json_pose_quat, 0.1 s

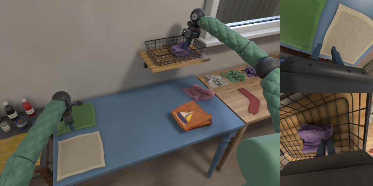R 989 -347 1156, 8 17 -98, -5 -98 -18, 8. L 821 500 892, 0 0 -100, -100 -9 0, 34. Base. Camera 24 387 1714, 72 -29 -64, -38 -93 -1
{"right": {"position": [0.989, -0.347, 1.156], "rotation": [0.088, -0.995, 0.031, -0.038], "gripper": 0.008}, "left": {"position": [0.821, 0.500, 0.892], "rotation": [0.002, -0.737, 0.675, 0.000], "gripper": 0.034}, "base": [0.000, 0.000, 0.000]}

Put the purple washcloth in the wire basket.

{"right": {"position": [0.990, -0.356, 1.152], "gripper": 0.005}}
